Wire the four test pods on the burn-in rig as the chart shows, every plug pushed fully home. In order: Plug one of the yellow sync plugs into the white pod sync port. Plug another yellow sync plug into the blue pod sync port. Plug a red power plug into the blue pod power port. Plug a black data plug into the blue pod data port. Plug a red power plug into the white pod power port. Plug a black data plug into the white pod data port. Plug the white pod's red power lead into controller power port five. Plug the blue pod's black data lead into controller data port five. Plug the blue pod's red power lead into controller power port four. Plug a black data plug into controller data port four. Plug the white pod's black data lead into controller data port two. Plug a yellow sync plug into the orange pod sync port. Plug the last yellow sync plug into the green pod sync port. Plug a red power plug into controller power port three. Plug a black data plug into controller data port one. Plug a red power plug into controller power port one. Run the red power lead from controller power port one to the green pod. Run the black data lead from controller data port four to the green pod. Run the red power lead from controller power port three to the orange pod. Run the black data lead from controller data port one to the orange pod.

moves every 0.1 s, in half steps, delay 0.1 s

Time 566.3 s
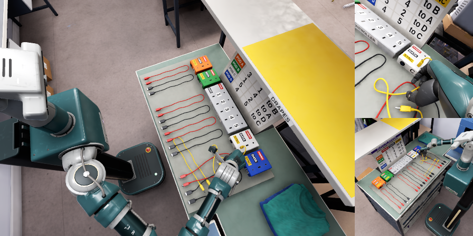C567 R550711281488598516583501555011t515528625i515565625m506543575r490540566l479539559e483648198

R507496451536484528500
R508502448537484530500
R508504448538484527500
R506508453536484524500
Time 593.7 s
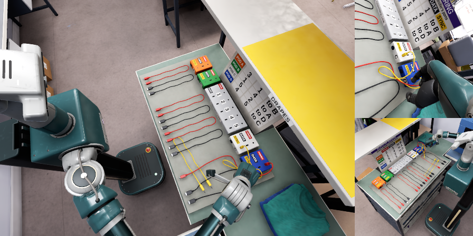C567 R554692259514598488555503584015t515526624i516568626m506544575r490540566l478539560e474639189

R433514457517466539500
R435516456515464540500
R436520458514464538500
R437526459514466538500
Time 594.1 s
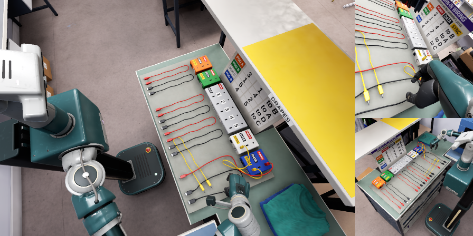C567 R540695250489599501532503595015t515526624i516568626m506544575r490540566l478539560e469638185

R438532461509466538500
R440542465507468537500
R443548467504470537500
R447550470500472534500e527524524
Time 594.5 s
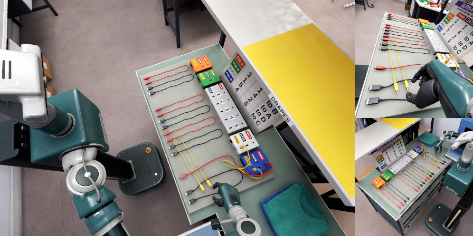C567 R526701242463593502508501600015t515526624i516568626m506544575r490540566l478539560e471641186

R453544473499476528500e523522522
R465532482500482521500e519516517
R475522488499488514500e512516514
R488508495
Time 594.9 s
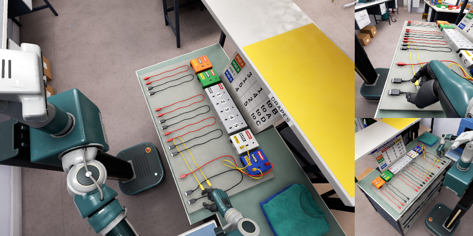C567 R516710236445583496492500600015t515526624i516568626m506544575r490540566l478539560e475645190

R493502499499498503500
hold
hold
hold
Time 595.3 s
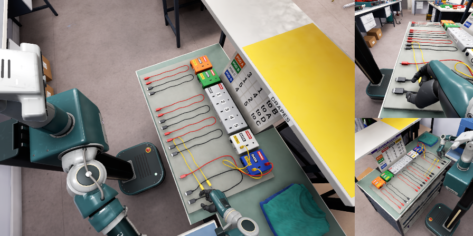C567 R515711235443582494489500599015t515526624i516568626m506544575r490540566l478539560e475646191

hold
R498500501
hold
R498500501
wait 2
R491504500
R484510500
R471520497
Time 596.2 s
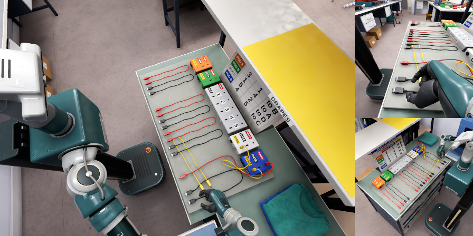C567 R514712235443582494489500599015t515526624i516568626m506544575r490540566l478539560e475646191

R464528497
R464530497
R471528497
R479524500
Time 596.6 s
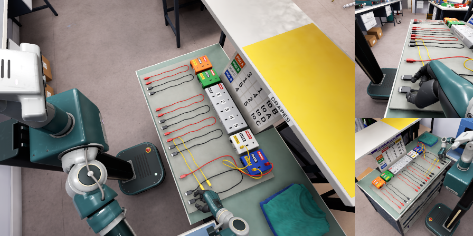C567 R508718234443582494489500599015t515526624i516568626m506544575r490540566l478539560e472646188

R488520500
R493514499
R494508501
R494508501
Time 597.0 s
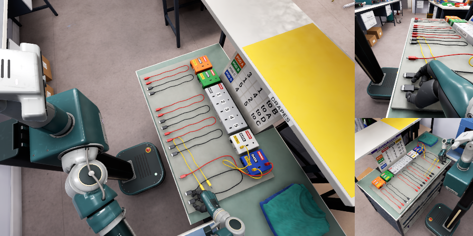C567 R506721234443582494489500599014t516526624i516568626m506544575r490540566l478539560e471647188

Rt499502501i499497500
Rt499504500i500495500
Rt499505500i500494500
Rt499506500i500493500
Ri500492499
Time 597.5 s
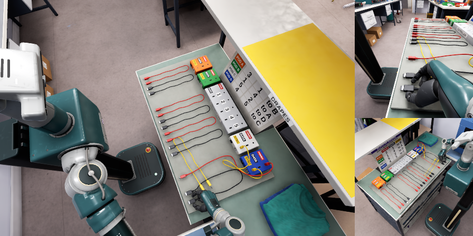C567 R506721234443582494489500599014t516526625i515566626m506544574r490540566l478539560e472647188

Rt499508499i501490499
Rt499509499i501490499
Rt498506499i500497500
Rt499509498i501494498m500500499
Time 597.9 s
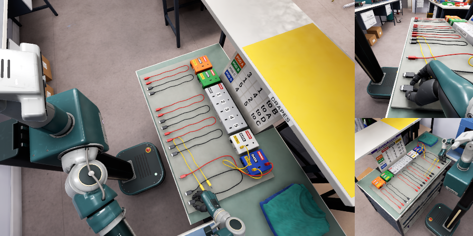C567 R506721233443582493489500599008t517528625i516558626m506544574r490540566l478539560e471647188

Rt500515495i502488495m500500497r500500497l501500497
Rt500520493i503484493
Rt500519494i502486494m500500497r500500497
Rm500500497r500500497l501501497
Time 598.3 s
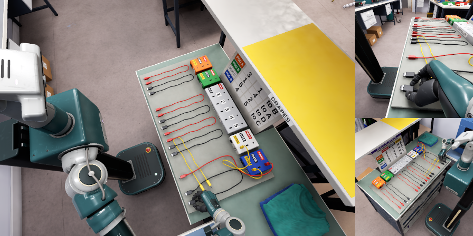C567 R506721233443582493489501599006t517529625i516556625m506544572r490540563l479539557e471647188

Rt500520495m500500497
Rm500500497r500500497l500500498
R490506503m500500497r500501497l500500498
R490500503
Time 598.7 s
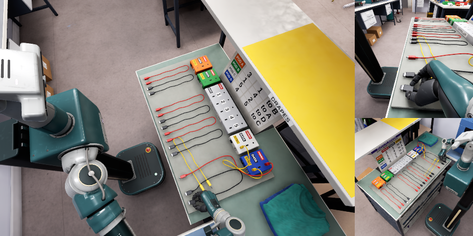C567 R506721233443582493489501599006t517529625i516556625m506544568r490540560l479539554e471647188

R493490504502502499500t500520494m500500497r500501497l500501498
R498472505501506493500
R508454507501512486500t500516495i502487495m500500497r500501498
R517440514502520478500t500511497i501491497m500500497l500501499
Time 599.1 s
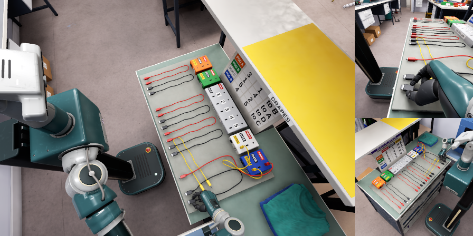C567 R506718234445584494491501600005t516530625i516557625m506545565r490541557l479540552e470645187

R526432518502526470500t500509498i501493498m500500498r499501499
R533432523500532463500m501500500r499501500l500501500
R540438528499534460500t500510497i501491497
R550448537494534460500t501511497i502489497
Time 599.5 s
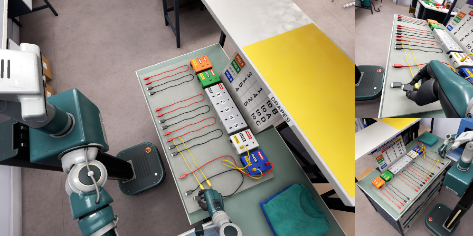C567 R513705238465594504511500599006t516530625i516558626m507545563r490542556l478542551e462636180

R557456542492536461500t500510497i501491497
R563462545490536460500t501511497i502489496
R565464544488536461500t500512496i502487495m499500499
R567466548488534461500t501514496i503486495l500500499
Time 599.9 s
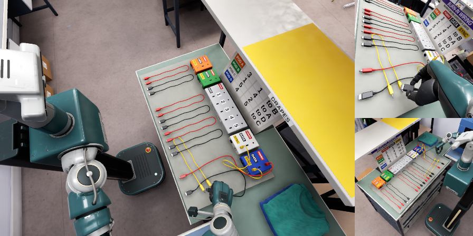C567 R527697246494600502535500594006t516531625i516558626m507545563r490543556l478542552e457631178

R568470549485534460500t501516495i503485495
R571476550483536461500t501518495i503484494r500501499
R574482553480536463500
R581492556477536467500e576542552
